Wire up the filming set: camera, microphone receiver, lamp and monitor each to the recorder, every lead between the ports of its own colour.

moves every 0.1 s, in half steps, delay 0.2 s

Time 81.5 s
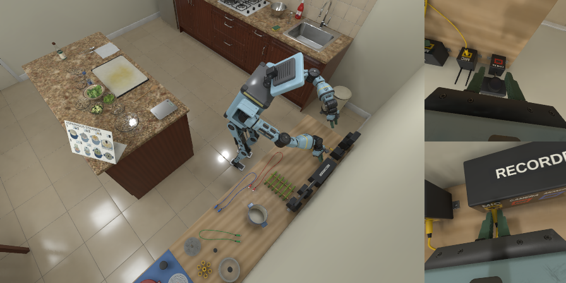C559 R724902446541581458428500431011e628838457 L757870511539583460572500569044e711813605

R516500482
R518500478
R522500474
R522500474
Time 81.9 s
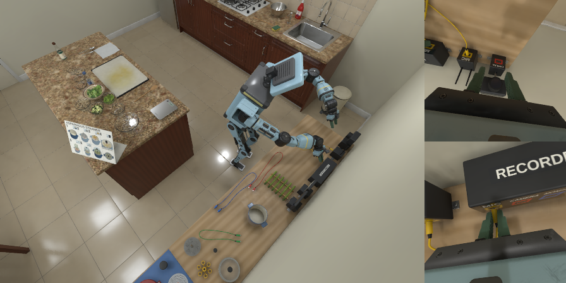C559 R725902445539582459428500431011e629838459 L756869511539583460572500569044e711813605

R502504498500500500500
hold
hold
hold
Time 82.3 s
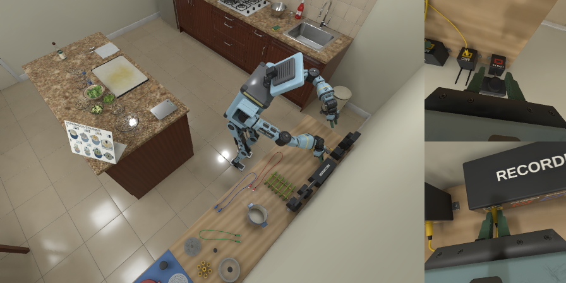C559 R725902445538583460428500431011e630838460 L757870511539583460572500569044e711813605

hold
R504504498
hold
R502504500
hold
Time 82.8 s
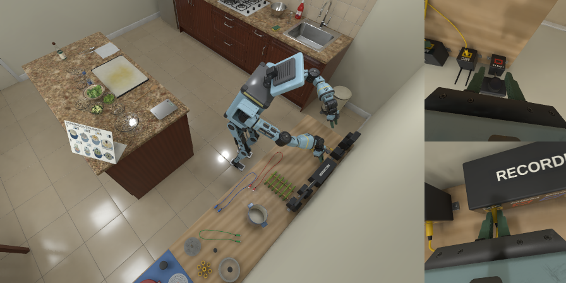C559 R725902445538583460428500431011e630838459 L757870511539583460572500569044e711813605

hold
hold
R500500500500500500500
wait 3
R500500500500500500514 L486500498504490504500
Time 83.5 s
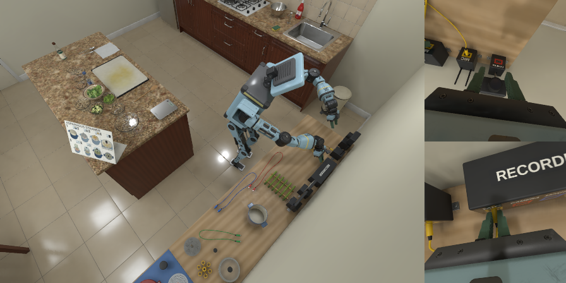C559 R725902445538583460428500431011e629838459 L757870511538583460572500569044e711813605

R500498500 L472502494506480508500
R496484504 L458504488510472510500
R492466510 L450506488512466514500
R484446518 L444504485510462516500
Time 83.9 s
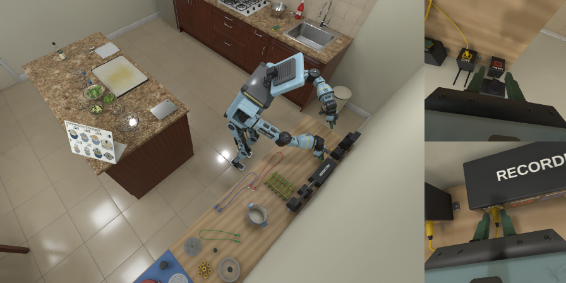C559 R725902445538583460428500431025e629838459 L753870510539586467565500576044e711813603

R476430526500500498511 L444506485510462518500
R464420538498500498500 L444506485508462518500
R452420546496500498507 L444504485508462518500
R434426537498506498500 L442504485506462520500
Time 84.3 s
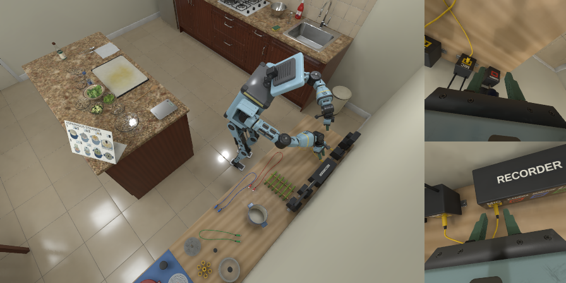C559 R721889450539582459428500431036e626833452 L741871507535592484542500591044e710811593

R418436517498516498500 L442504483504464520497
R404456487500528500500 L442506483504464520500
R396478461500536502500 L442504481502462520500
R395492445500542502500 L440504481500462520500
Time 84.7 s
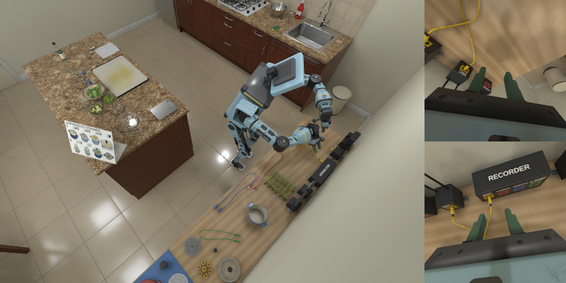C559 R706874455538581455423501436043e620827442 L729872503524597496515501599041e708811583

R395500439502544502500 L442504481498464520500
R395504437502544502500e440496457 L442504481498464520500
R397504437502542500500e438478457 L442502479496462520500
R397500437500542500500e438466459 L442502479496462520500
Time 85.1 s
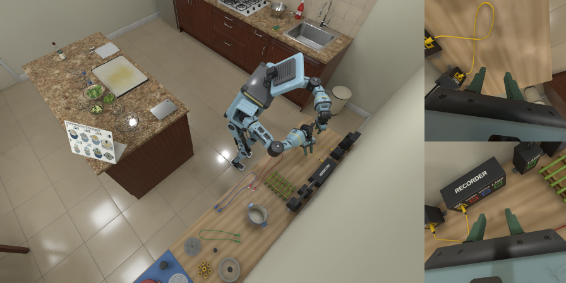C559 R681872442520581445406500466043e605827429 L715873499508600501484501599041e706813575

R395502439502544502500e436470463 L442504479494464520500
R397502439502544502500e434472467 L442504477492464518500
R397502439502544500497e430474471 L442502477490462518500
R397502441500542500500e428472473 L442502477490462518500
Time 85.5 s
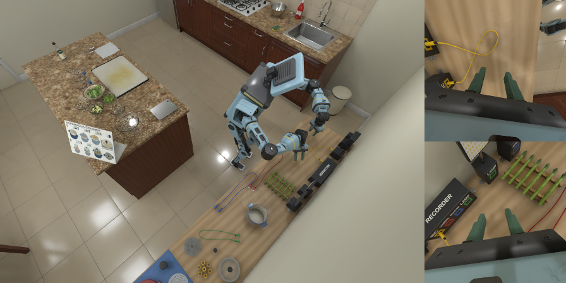C559 R661872430505582442400501492043e595822423 L704873495496600498460501592041e705815573

R399500443500542500500e430474479 L444502477490464516500
R420500455502534502500e442486485 L456502482490472512500
R446498469502522502500 L472498486492480508500
R472502486500512502500 L486502494496490506500
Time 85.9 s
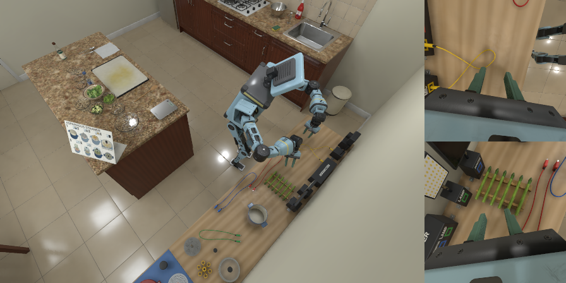C559 R640872418488582444403501523040e579816417 L692874490487598488437501578041e705819573

L496500498
R500500500500500500500
hold
B500500499
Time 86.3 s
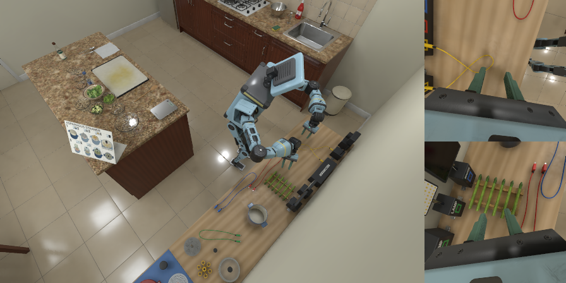C559 R635872415483582445405500530040e574815416 L689874489485598484432501573041e705820574

B500497491
B500491476
B499485459
B498480445
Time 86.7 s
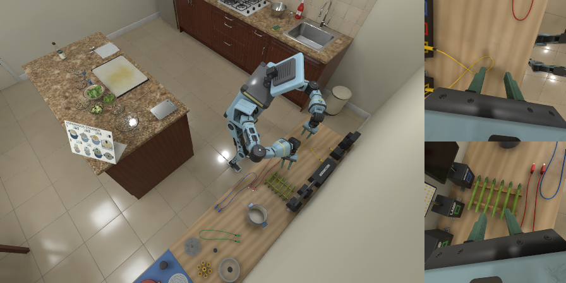C559 R632872414482582445405500531040e572816416 L688874487484597484434501575041e705820573

B498477436
B498476433
B498477434
B498479440
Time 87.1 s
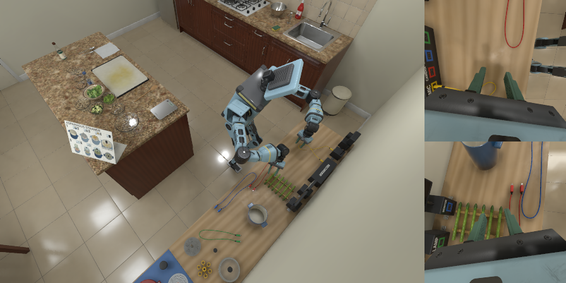C559 R597873399472582450413500549040e537816413 L666874460481598488449501586041e699820540

B499483451
B499489466
B499495483
B500497490
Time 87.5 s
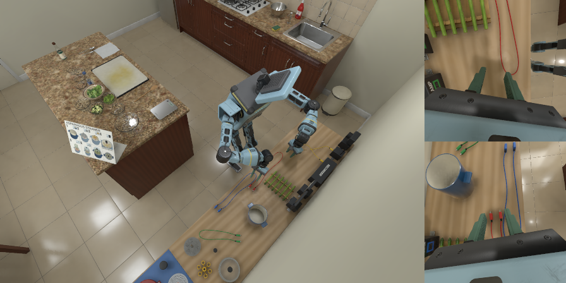C559 R570873394466582454420500561040e515816415 L646873444480598491462501592041e692820521

B503494482
B504488465
B505483449
B506479438
